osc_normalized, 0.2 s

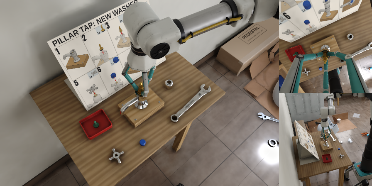R 522 -85 973, 0 0 -100, -79 -62 0, 17, tips 0 -16 200, 13 6 201, -12 9 201. Base. Camera 177 175 1633, 43 -31 -85, -59 -81 0

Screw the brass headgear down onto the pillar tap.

[-0.004, 0.003, -0.003, 0.011, 0.006, -0.629, 0.99, 0.000, 0.060, -0.024, -0.076, -0.039, -0.029, 0.072, -0.051, -0.027, 0.000, 0.000, 0.000]
